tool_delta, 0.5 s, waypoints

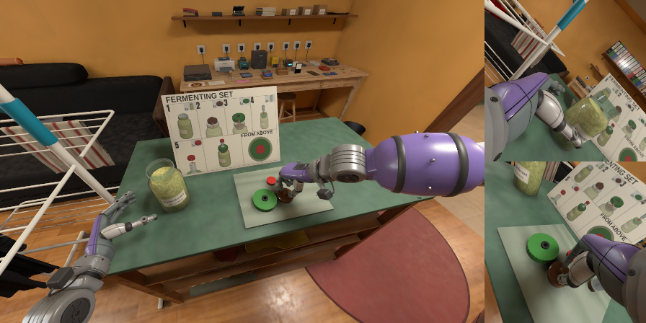R 149 451 316, 0 100 0, -72 0 70, 7, tips 15 32 125, 15 65 125, 7 44 74, -10 40 66. L -281 399 233, 60 14 79, 80 0 -60, 96, tips 15 12 123, 21 -106 124, 4 -106 125, -13 -107 122. Base. Head -23 44. Camera 491, 0 70 71, 100 0 0

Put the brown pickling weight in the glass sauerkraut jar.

R500500500500500500493t501512496i502489497m500500497r500500497 L500500500 B500500500 E500499
